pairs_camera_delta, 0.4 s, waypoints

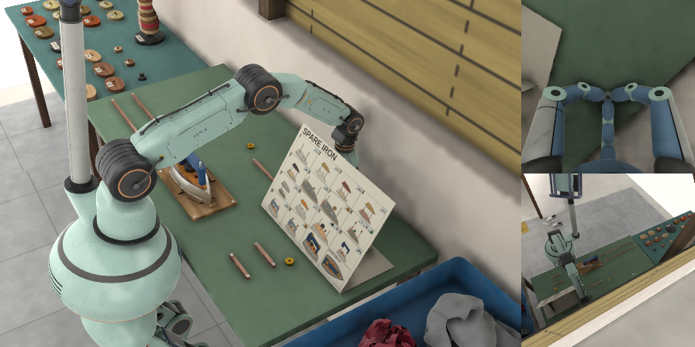R 250 39 1927, 1 77 63, 85 -34 40, 14, tips 0 -16 132, 12 7 133, -13 7 133. Base. Camera 1246, 0 -78 -63

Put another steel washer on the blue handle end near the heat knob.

position x=+0 y=+0 z=+0 rotation rx=+0.0 ry=+0.0 rz=+0.0 grip=-14 thumb thumb_x=+0 thumb_y=+3 thumb_z=-2 index index_x=-5 index_y=-3 index_z=-3 middle middle_x=+5 middle_y=-3 middle_z=-3 | base forward=+0 left=+0 turn_left=+0.0
